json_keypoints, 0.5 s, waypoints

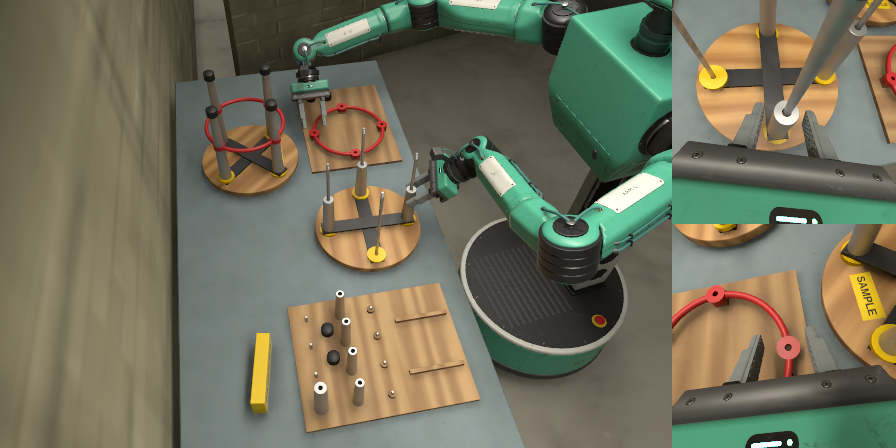R 699 -431 57, 8 70 -71, 99 -12 -1, 49. L 556 -37 116, 66 -27 -71, -37 -93 0, 46. Base. Camera 1021 787 1172, -19 -59 -79, -95 30 0
{"right": {"points": [689.0, -514.9, 141.8, 664.5, -426.5, 57.0, 733.0, -434.8, 56.6]}, "left": {"points": [476.9, -4.6, 201.3, 543.3, -67.0, 116.6, 567.7, -6.0, 116.3]}, "base": [0.0, 0.0, 0.000]}

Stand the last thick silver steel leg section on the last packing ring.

{"right": {"points": [688.2, -515.0, 142.7, 663.8, -427.0, 57.6, 732.3, -435.2, 57.3]}, "left": {"points": [452.6, 22.1, 292.6, 524.6, -34.4, 207.7, 543.6, 31.6, 207.7]}}
